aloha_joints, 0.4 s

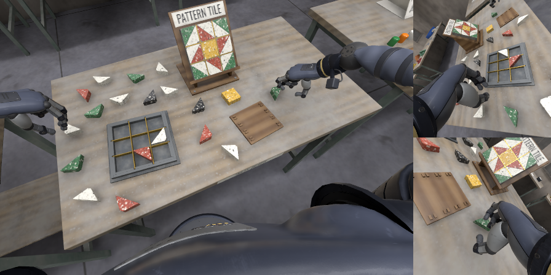R joints 76 74 -102 82 125 -39 -61, 516 -433 61, 1 0 -100, 70 71 0, 24, tips 16 19 107, 16 74 107, 6 43 75, -10 40 66, -22 39 59. L joints 72 79 -76 112 106 -56 -34, 459 300 190, 0 0 -100, -50 86 0, 12, tips 16 -34 124, 24 -60 126, 7 -60 125, -10 -40 66, -21 -39 60. Torso joints 778. Base. Camera 112 -16 611, 47 -12 -88, -24 -97 0
[1.249, 1.385, -1.320, 1.949, 1.843, -0.973, -0.601, 0.12, 0.016, -0.034, 0.124, 0.024, -0.060, 0.126, 0.007, -0.060, 0.125, -0.010, -0.040, 0.066, -0.021, -0.039, 0.060, 1.325, 1.298, -1.774, 1.429, 2.187, -0.681, -1.058, 0.25, 0.016, 0.019, 0.107, 0.016, 0.074, 0.107, 0.006, 0.043, 0.075, -0.010, 0.040, 0.066, -0.022, 0.039, 0.059, 0.778, 0.000, 0.000, 0.000]

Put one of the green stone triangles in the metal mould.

[1.250, 1.388, -1.319, 1.953, 1.842, -0.973, -0.599, 0.12, 0.015, -0.033, 0.124, 0.024, -0.060, 0.126, 0.006, -0.061, 0.126, -0.010, -0.040, 0.066, -0.021, -0.039, 0.060, 1.292, 1.104, -1.751, 1.181, 2.284, -0.738, -1.171, 0.25, 0.016, 0.019, 0.107, 0.016, 0.074, 0.107, 0.006, 0.043, 0.074, -0.010, 0.040, 0.066, -0.021, 0.039, 0.059, 0.778, 0.000, 0.000, 0.000]
